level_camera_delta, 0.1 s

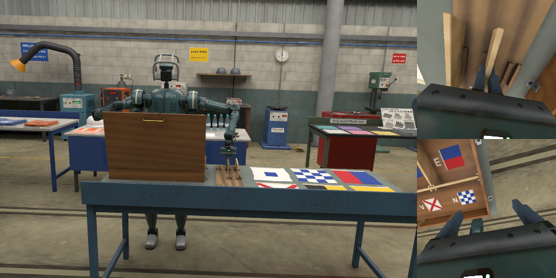R -616 432 2135, -1 100 1, -100 -1 0, 110. L 160 622 2154, 0 100 -1, -100 0 1, 8. Base. Camera 663, 1 20 98, 100 -3 0

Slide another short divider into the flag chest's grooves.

R500500500500500500500 L500497500500500500492
